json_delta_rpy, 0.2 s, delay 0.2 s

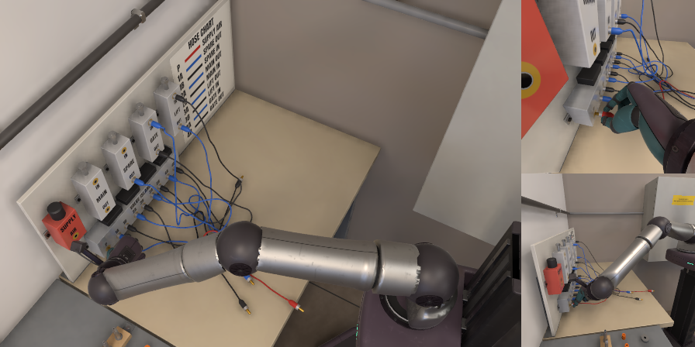R 780 -16 70, 55 -20 -81, -33 -94 1, 1, tips 13 36 125, 16 59 127, 6 45 63, -10 43 56, -22 42 51. Base. Camera 245 507 1280, 16 -57 -80, -96 -27 0

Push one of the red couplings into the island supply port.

{"arm": {"position": {"x": 1.6, "y": -0.2, "z": -0.1}, "rotation": {"roll": -0.2, "pitch": -0.3, "yaw": -0.5}, "grip": 0.00, "thumb": {"thumb_x": 0.4, "thumb_y": 3.2, "thumb_z": -1.5}, "index": {"index_x": 1.2, "index_y": -3.6, "index_z": -1.6}}}
